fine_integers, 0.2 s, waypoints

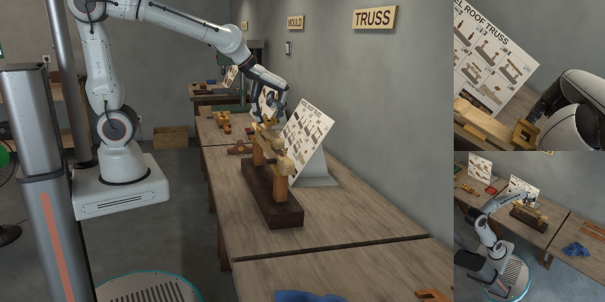R 550 -121 298, 0 -1 -100, 96 -26 1, 23, tips 22 36 176, 22 96 178, 9 64 89, -15 61 79, -31 60 72. Base. Camera -18 -1046 592, 37 86 -36, 91 -41 -2
54973,-12134,29813,24927,19004,-14,2260,2160,3608,17640,2196,9572,17793,916,6425,8905,-1466,6112,7938,-3133,5965,7224,0,0,0

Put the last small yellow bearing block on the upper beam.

55025,-12118,29467,24919,18989,4,757,2256,5175,17239,2379,8097,17415,918,6428,8897,-1500,6162,7899,-3068,5956,7225,-1,22,0
